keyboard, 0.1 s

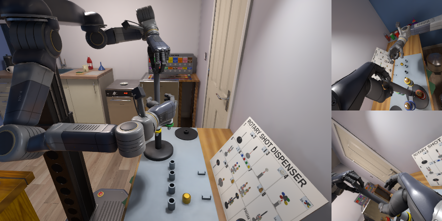R -25 209 560, -25 -2 97, 97 1 25, 44, tips 15 17 124, 24 77 126, 6 76 125, -10 40 66, -21 39 59. L -40 134 702, 0 100 1, -52 -1 85, 19, tips 16 -29 124, 24 -62 125, 6 -63 125, -10 -41 58, -21 -40 53. Base. Camera 565, 0 42 91, 100 0 0

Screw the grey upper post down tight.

L> d1 e10 x15 ring -1 -1 0
